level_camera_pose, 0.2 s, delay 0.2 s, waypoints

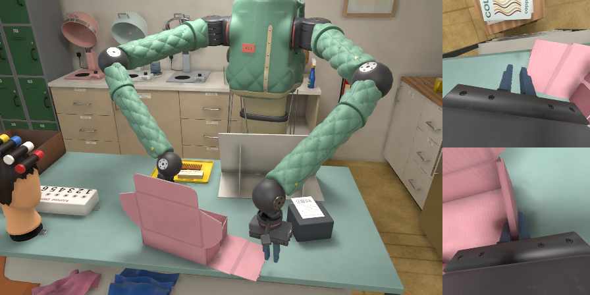R -225 731 866, -21 87 -45, -91 -1 41, 9. L 144 701 686, 10 99 -3, -88 10 46, 16. Base. Camera 1638, 0 45 89, 100 0 0
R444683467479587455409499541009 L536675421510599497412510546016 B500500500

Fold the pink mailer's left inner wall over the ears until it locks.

R444687467478587455409498541009 L536675422509600496412510546016
